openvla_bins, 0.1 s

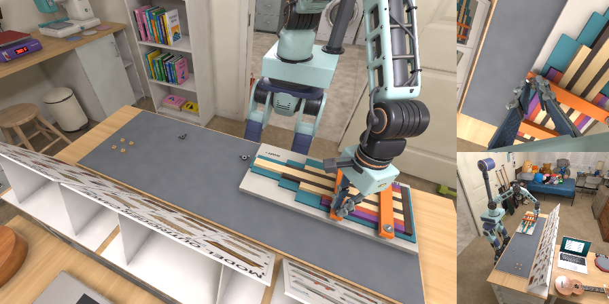R 294 143 586, 1 71 70, -31 -67 68, 15. Base. Camera 610, -1 -71 -71

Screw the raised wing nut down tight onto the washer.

128 128 128 128 135 135 0 128 128 128
